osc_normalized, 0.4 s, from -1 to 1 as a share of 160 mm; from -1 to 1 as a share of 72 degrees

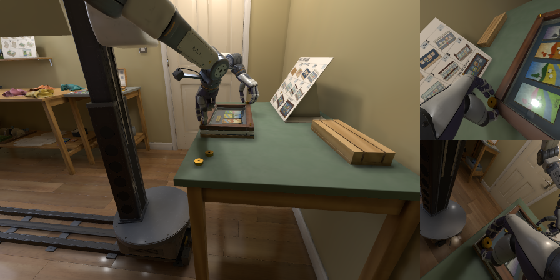R 311 -205 868, 0 -1 -100, -20 98 -1, 34, tips 15 22 124, 24 71 125, 6 71 125, -10 40 66, -22 39 60. L 553 96 865, -1 1 -100, -73 68 1, 34, tips 15 -22 124, 24 -72 125, 6 -71 126, -10 -41 66, -21 -39 59. Base. Camera 303 -887 1078, 4 92 -40, 100 -6 -3

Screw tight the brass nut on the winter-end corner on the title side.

[0.001, 0.000, 0.003, -0.001, 0.004, 0.586, 0.29, 0.000, 0.000, 0.000, 0.000, 0.000, 0.000, 0.000, 0.000, 0.000, 0.000, 0.000, 0.000, 0.000, 0.000, 0.000, 0.005, -0.004, 0.004, 0.000, -0.010, 0.586, 0.29, 0.000, 0.000, 0.000, 0.000, 0.000, 0.000, 0.000, 0.000, 0.000, 0.000, 0.000, 0.000, 0.000, 0.000, 0.000, 0.000, 0.000, 0.000]
